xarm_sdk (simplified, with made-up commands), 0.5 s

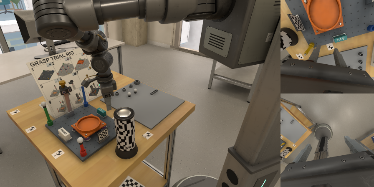R 330 -202 489, 0 0 -100, 0 -100 0, 110. L 282 510 111, 0 0 -100, 100 -2 0, 44. Base. Camera -428 604 601, 80 -28 -53, -34 -94 -1
right.set_servo_cartesian([329.6, -201.6, 489.2, -179.9, -0.2, 0.0])
right.set_gripper_position(850)
left.set_servo_cartesian([282.2, 510.3, 110.7, -179.9, 0.1, 88.8])
left.set_gripper_position(338)
base.move(0.0, 0.0, 0.0)

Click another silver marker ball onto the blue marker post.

right.set_servo_cartesian([329.8, -201.5, 489.1, -179.9, -0.2, 0.0])
left.set_servo_cartesian([378.9, 430.4, 92.7, -180.0, 0.2, 88.8])
base.move(0.0, 0.1, 0.0)
